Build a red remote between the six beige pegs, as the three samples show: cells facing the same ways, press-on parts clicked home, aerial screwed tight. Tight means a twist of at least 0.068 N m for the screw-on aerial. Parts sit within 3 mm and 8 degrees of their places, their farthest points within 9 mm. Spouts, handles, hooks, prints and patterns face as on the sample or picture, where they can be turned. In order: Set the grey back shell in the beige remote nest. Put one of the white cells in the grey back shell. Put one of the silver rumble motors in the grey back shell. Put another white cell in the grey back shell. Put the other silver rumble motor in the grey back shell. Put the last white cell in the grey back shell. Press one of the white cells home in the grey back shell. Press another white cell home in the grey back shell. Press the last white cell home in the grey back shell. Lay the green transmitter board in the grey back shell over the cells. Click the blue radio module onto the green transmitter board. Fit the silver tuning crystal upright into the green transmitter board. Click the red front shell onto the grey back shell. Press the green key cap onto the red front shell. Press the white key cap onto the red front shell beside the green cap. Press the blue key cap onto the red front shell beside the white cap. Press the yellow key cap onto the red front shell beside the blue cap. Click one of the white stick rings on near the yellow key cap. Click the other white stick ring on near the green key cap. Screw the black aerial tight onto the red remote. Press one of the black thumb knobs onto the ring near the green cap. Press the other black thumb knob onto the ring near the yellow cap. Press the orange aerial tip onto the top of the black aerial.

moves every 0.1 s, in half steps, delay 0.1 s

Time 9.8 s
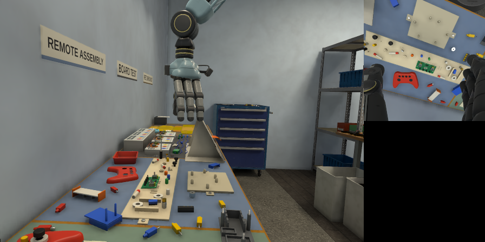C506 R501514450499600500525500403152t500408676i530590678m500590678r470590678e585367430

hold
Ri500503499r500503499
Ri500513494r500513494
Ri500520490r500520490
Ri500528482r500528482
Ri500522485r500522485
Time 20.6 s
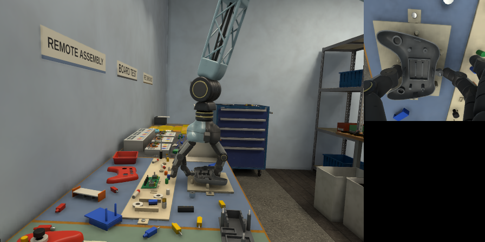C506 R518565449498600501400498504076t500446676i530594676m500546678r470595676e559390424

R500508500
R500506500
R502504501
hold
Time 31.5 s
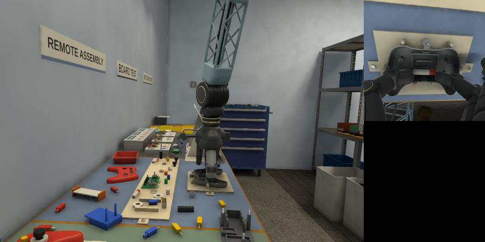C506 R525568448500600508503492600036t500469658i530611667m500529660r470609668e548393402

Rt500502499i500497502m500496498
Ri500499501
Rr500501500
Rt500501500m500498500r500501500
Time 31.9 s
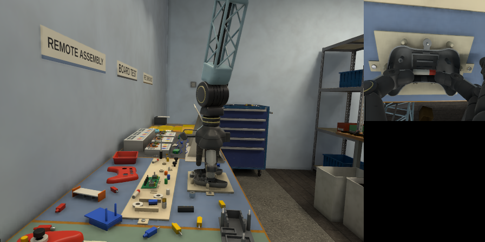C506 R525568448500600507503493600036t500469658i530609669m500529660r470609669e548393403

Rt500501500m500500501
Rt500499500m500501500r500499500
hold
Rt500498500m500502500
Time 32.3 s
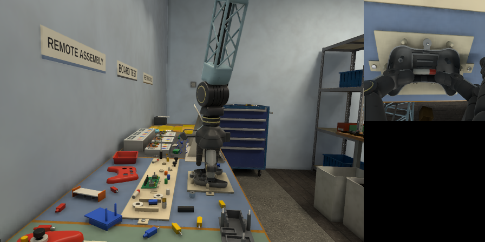C506 R525568448500600507503493600036t500469658i530609669m500529661r470609669e548393403

Rt500498500i500502499m500502500r500502498
Rt500498500
Rt500498500i500501499r500502499
R501494498t500498500
R501486498
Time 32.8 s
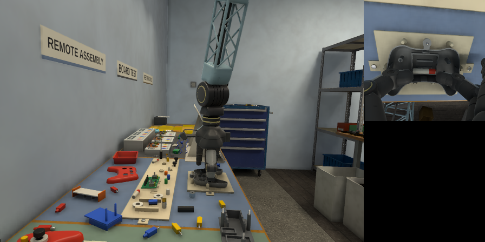C506 R525568448500600507503493600039t500468658i530611668m500531661r470611667e548393403

R496478493t500504500i500514489m500496499r500513490
R488474484t500508500m500492499
R475478465500502500500t500512500m500489499
R460486444500506500500t500500499m500499500
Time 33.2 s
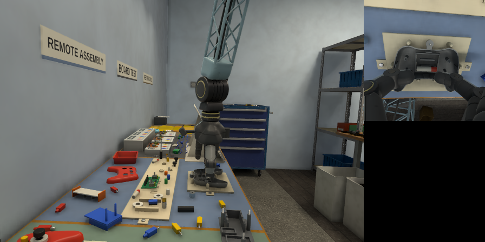C506 R523563445500600507504493600028t500473658i530623658m500525660r470623658e549390397

R447492426500510500500t500501499i500497502m500497499r500498502
R439496415498512499500t500498500i500501499m500498500r500501499
R435498408498514499500t500502501i500501499m500495501
R434498407500514500500t500504501m500496501
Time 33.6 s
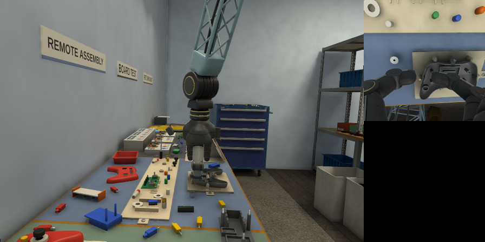C506 R511562428501600506512494599024t500474658i530624658m500521660r470624658e546392379

R434498407500516500500t500505500
R435498408500516500500t500500499
R438498413500512500500t500501499i500498502m500496498r500498502
R443500418499510502500t500501500i500501500m500499500r500501500
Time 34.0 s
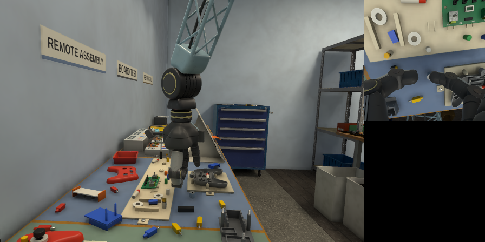C506 R499561412501600506522494597019t500477658i530624657m500519660r470625657e545396363

R455506434498508501500t500500501
R467512455t500502499i500498502m500498499r500498502
R480514475t500502500i500499500m500501500r500499500
R493508489500500500500i500500499
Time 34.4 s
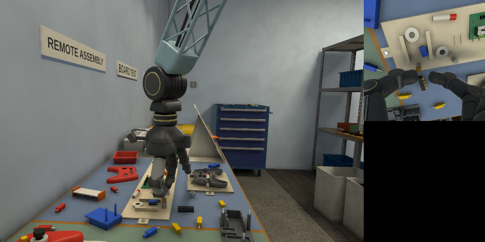C506 R491563399502600505526495596016t500477658i530624658m500517659r470623658e544401352

Ri500502498r500502498
Rr500505496
Rr500505496
R500506500
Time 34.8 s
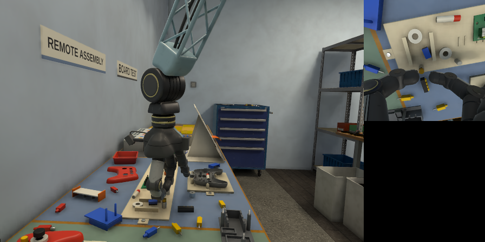C506 R490564398502600505526495596016t500479658i530625656m500518660r470624658e544402351

R501514496
R502520494
R502522494
R501522496
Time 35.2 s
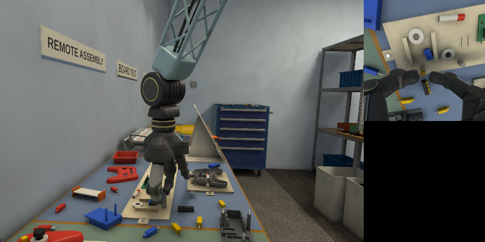C506 R490566398502600505526495596016t500479658i530625656m500518660r470624658e543404351

R500518500
R500510500
hold
hold
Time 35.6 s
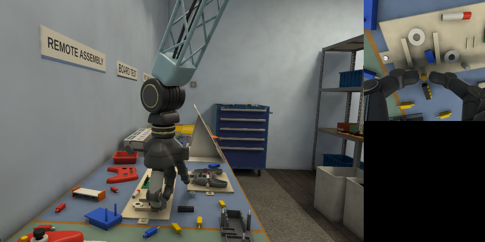C506 R490570397502600505526495596016t500479658i530625656m500518660r470623658e542406352

hold
Rt500504500m500497500
Rt500505500m500495500
Rt500505500
Rt500504500m500495500
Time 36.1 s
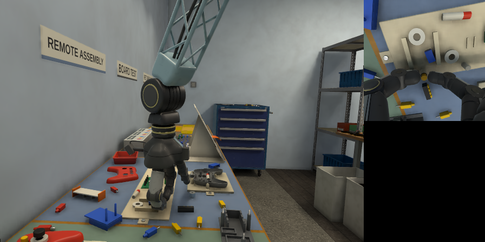C506 R490570397502600505526495596009t500483658i530625656m500515660r470623658e542406352

Rt500499500m500499500
Rt500500499i500497503m500497498r500499500
Rt500502497i500493506m500494496r500496504
Rt500504497i500493506m500493496r500492507
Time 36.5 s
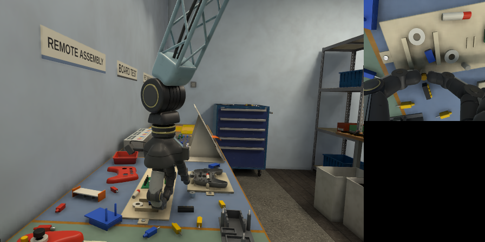C506 R490569397502600505526495596008t500482658i530624658m500514660r470621660e542406352

R499490502t500505498i500492506r500492506
R501474502i500492506r500492506
R509462513499504502500i500492506r500493505
R523458534500508500500i500492505r500493505
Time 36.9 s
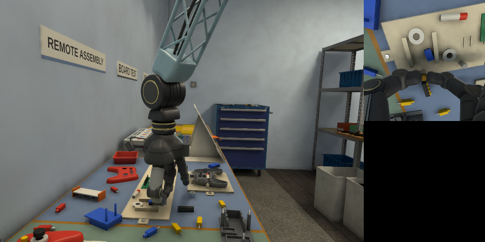C506 R491565398501600505527495596006t500484657i530613666m500513659r470611668e544403352

R539464559500518500500i500492505r500494504
R551476580500532500500i500492505
R559490590500542500500i500492505r500499500
R562496595500550500500i500492505r500499500
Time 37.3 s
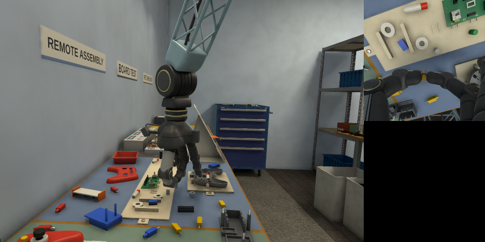C506 R499560411501600505542495590006t500484657i530605671m500513659r470606672e545398357

R562498595501554498500i500493503r500498501
R562498595501558498500r500495503
R562498595500560500500
R562498595500558500500i500498501
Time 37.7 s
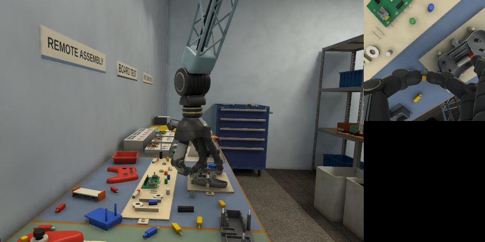C506 R513560433503600503577495563006t500484657i530596675m500513659r470602674e544397371

R562498593500556500500e492512550
R560498593501552498500
R557500588501546498500
R555500583502538501500
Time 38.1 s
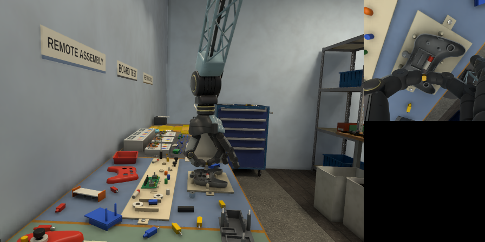C506 R524559450505600502594495534006t500484657i530595676m500513659r470601674e542399379

R545506567502526501500
R532512547500516500500
R517514526501508498500
hold
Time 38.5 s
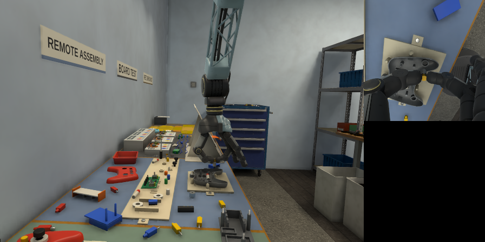C506 R533562462505600501599495517006t500484657i530595676m500513659r470601674e541402391

hold
hold
hold
R499506502499500502500
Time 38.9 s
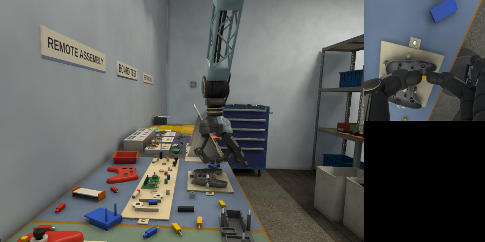C506 R533562463505600501598495517006t500484657i530595676m500513659r470601674e541402390

R499512502
R499518502
R500518500
R501514498
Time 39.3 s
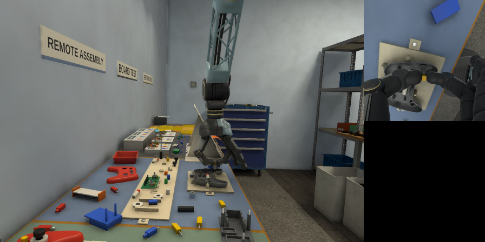C506 R533564463504600501599495516006t500484657i530595676m500513659r470601674e541403392

R500510500
R500508500
R500508500
R500506500
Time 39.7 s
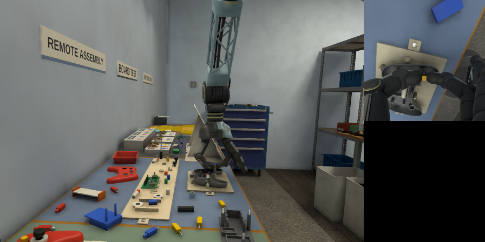C506 R533567463504600501599495517006t500484657i530595676m500513659r470601674e540405393

R500504500
R500504500
hold
hold
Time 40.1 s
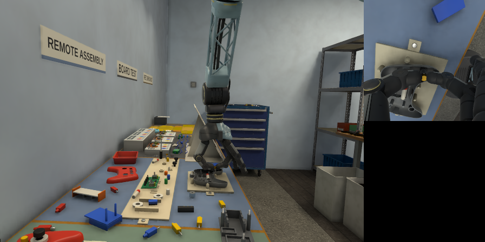C506 R533568463504600501599496517006t500484657i530595676m500513659r470601674e540406394

R500500500
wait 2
R500502500
Rt500503499m500495498
R500502500t500501500m500498500
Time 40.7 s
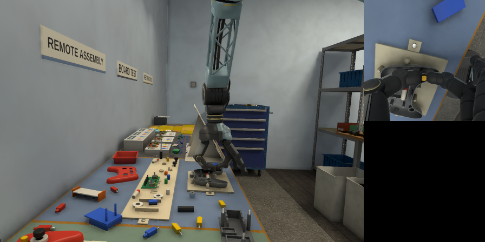C506 R533568463504600501599496517006t500484657i530595676m500513659r470601674e540406394

Rt500499500m500501500
hold
Rt500499499m500501499
Rt500499499
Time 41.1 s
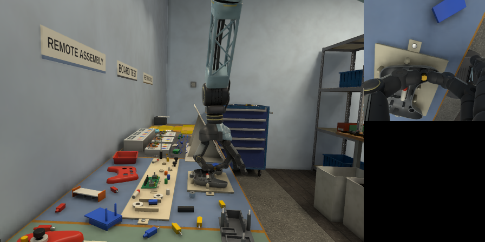C506 R533568463504600501599496517008t500482658i530595676m500515660r470601674e539406394

Rt500497500m500502500
Rm500502500
Rt500498500i500502499r500502499
Ri500515492r500512492
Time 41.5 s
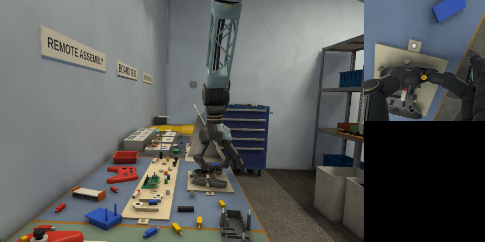C506 R533568463504600501599496517012t500480657i530595676m500516659r470601674e539406394

Ri500517491m500501500r500518488
R500490500t500500501i500516490r500517488
R499480498t500499501i500516489m500503501r500513490
R493470494t500495501i500513490m500506501r500508493
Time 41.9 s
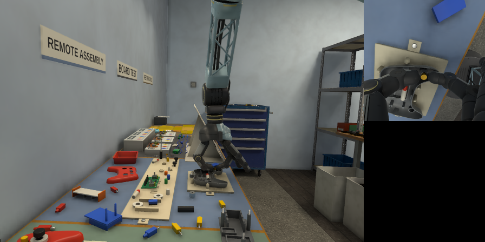C506 R532567463504600501599496516014t500480657i530612667m500517660r470618663e540405393

R484466489500498500500t500492500i500510492m500509500
R462472474501488498500t500489500m500511500
R442484458501478498500t500490500i500504497m500509500e494504444
R423494444501466498500m500506500
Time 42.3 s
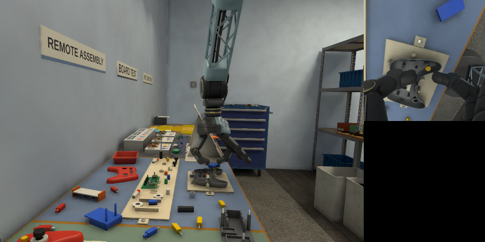C506 R529561461504600501598495519028t500473658i530622660m500525660r470624658e541402389

R416500438501456498500i500502498
R412502437501448496500
R411504434501444496500
R409504434502442499500
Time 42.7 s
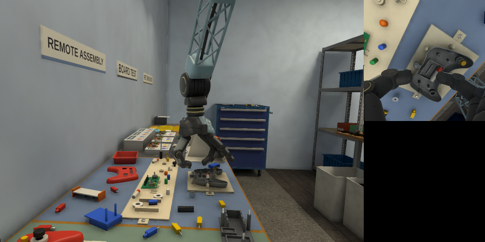C506 R512561448506600503588493547041t500467657i530625657m500531660r470624657e539405377

R411504434502440499500
R412502437502440499500
R413504435502440499500
R411504434502444501500
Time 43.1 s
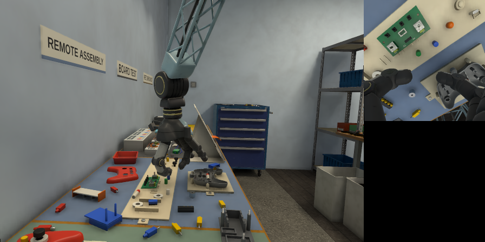C506 R492562433506600508556490582041t500466658i530625657m500531660r470624657e538409365

R414504437502450501500e494524465
R421504443502460501500
R432508449502468501500
R449512462501480502500
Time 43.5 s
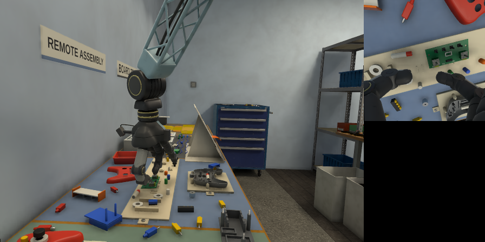C506 R477562422503599511528488595041t500466658i530625657m500531660r470624657e537413360

R468516476499488502500
R484512489
hold
hold
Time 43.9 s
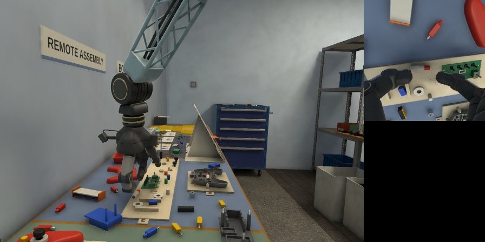C506 R469565416502599512518488598041t500466658i530625657m500531660r470624657e536417358

hold
R499508496500498500500
R500518492502496499500
R500526492
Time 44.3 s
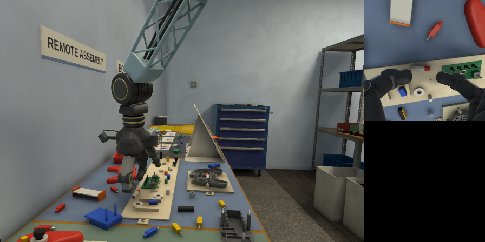C506 R469566416501599512517488598041t500466658i530625657m500531660r470624657e535418358

R502524494500498500500
R500518500
R502512501
R501508498
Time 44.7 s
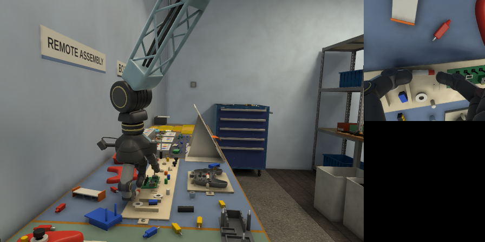C506 R469570415502599512516488598041t500466658i530625657m500531660r470624657e534421358

hold
hold
Rt500504500m500498500
Rt500507500m500495500
